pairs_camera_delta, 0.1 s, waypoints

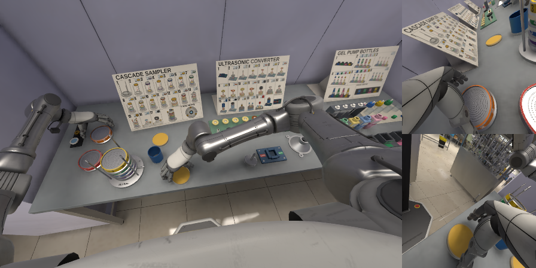R -93 173 666, -1 59 81, -88 38 -29, 104, tips 9 -12 132, 24 103 137, 6 113 135, -11 113 131. L -540 -15 794, 0 59 81, -78 51 -36, 104, tips 8 19 129, 25 -121 130, 6 -121 131, -11 -122 127. Base. Camera 1484, 0 -59 -81

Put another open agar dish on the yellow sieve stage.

R: position x=+0 y=+7 z=+11 rotation rx=+0.2 ry=-0.4 rz=-0.3 grip=-11 thumb thumb_x=+2 thumb_y=+8 thumb_z=+2 index index_x=+1 index_y=-2 index_z=-2 middle middle_x=+0 middle_y=-8 middle_z=+1 ring ring_x=+0 ring_y=-8 ring_z=+1 | L: position x=-1 y=+7 z=+10 rotation rx=-0.1 ry=+0.2 rz=+0.9 thumb thumb_x=+1 thumb_y=-8 thumb_z=+4 index index_x=+0 index_y=+8 index_z=+4 middle middle_x=+0 middle_y=+8 middle_z=+4 ring ring_x=+0 ring_y=+8 ring_z=+4 | base forward=+0 left=+0 turn_left=+0.0
